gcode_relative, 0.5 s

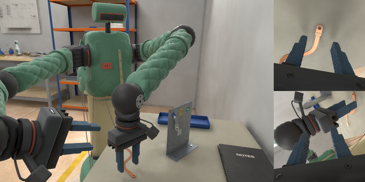R 953 -305 184, -33 88 -36, -4 -39 -92, 40. L 895 -191 36, 0 0 -100, 29 -96 0, 45. Camera 1348 -365 409, -88 39 -28, 41 91 0

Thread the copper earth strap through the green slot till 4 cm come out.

T1 G91 G1 X-0.1 Y-0.1 Z0.0
T2 G91 G1 X0.5 Y1.9 Z-5.6 A0.0 B0.0 C0.5 S31.2
